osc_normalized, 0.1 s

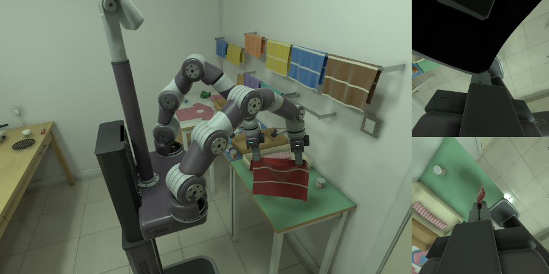R 567 -87 302, 18 -11 -98, -56 -83 -1, 7. L 419 7 298, 16 -11 -98, -56 -83 0, 3. Base. Camera -22 -774 927, 23 83 -50, 95 -30 -6

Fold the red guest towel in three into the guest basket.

[0.006, 0.005, 0.004, -0.004, -0.003, 0.034, 0.87, -0.006, -0.011, 0.002, 0.002, 0.000, 0.026, 0.93, 0.000, 0.000, 0.000]
